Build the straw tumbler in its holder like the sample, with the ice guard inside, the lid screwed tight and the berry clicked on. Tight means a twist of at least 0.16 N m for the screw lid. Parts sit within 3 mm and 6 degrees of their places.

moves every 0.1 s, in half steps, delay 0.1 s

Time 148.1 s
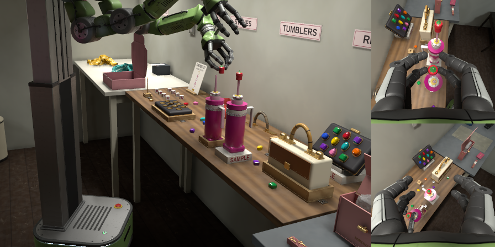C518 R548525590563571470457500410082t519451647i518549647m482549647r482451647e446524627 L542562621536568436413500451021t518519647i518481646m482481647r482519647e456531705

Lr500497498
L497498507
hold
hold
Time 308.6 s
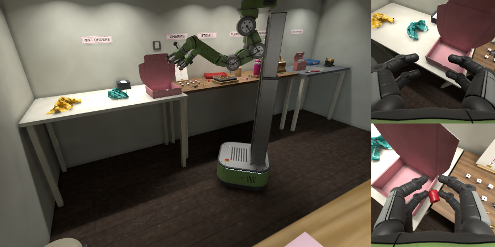C525 R491571725435564542555500584020t519483647i518518646m482518647r482482647e603555697 L473550652434556550561500579053t518535635i518466635m482465634r482535634e583549605

B491480412
B491480413
Rr500507498 B491480413
B491481414
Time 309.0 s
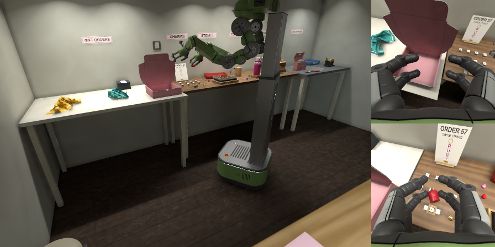C525 R523570765448564557574500567020t519483647i518518646m482518647r482482646e623555710 L486550699449556566579500561053t518535635i518466635m482465634r482535634e581549626

B492481415
B492482418
Rr500508498 B492482420
B492483422
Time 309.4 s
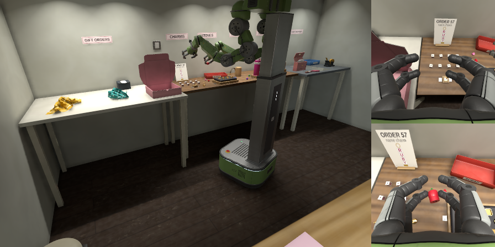C525 R567571798466564569590500544020t519483647i518518646m482517646r482482647e651555717 L513550745469556577593500537053t518535635i518466635m482465634r482535634e585549651

B493483425
B494484429
Rm500493498 B494484433
B494486437
